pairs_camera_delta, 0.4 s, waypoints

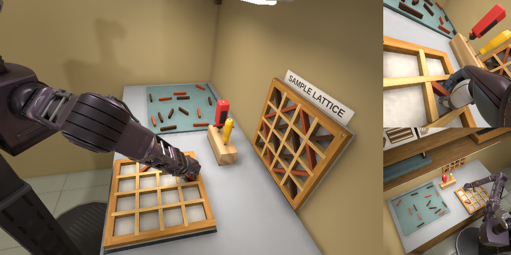R -17 182 728, -3 79 61, 59 -48 65, 11, tips 11 27 105, 20 50 106, 5 51 106, -9 35 48, -18 35 43. Base. Camera 614, 5 -79 -61

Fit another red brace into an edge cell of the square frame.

position x=+0 y=+1 z=+0 rotation rx=-0.1 ry=-0.1 rz=+0.1 grip=+12 thumb thumb_x=+1 thumb_y=-6 thumb_z=-1 index index_x=+0 index_y=+7 index_z=-1 middle middle_x=+0 middle_y=+6 middle_z=-1 ring ring_x=+1 ring_y=-3 ring_z=+3 little little_x=+1 little_y=-2 little_z=+4 | base forward=+0 left=+0 turn_left=+0.0
